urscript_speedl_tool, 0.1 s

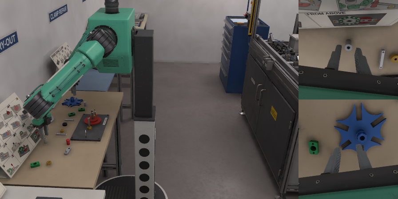R -524 917 2031, 0 100 -1, -48 1 88, 34. L -585 953 1530, 0 100 0, 32 0 95, 29. Base. Camera 1009, 0 43 90, 100 -1 0

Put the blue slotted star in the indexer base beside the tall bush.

speedl(in_tool([0.019, 0.103, 0.070, 0.01, 0.00, 0.10]), a=5) # right
rq_move(177) # right
speedl(in_tool([0.003, 0.000, 0.001, 0.00, 0.00, 0.00]), a=5) # left
rq_move(187) # left
set_base([0.000, 0.000, 0.00])
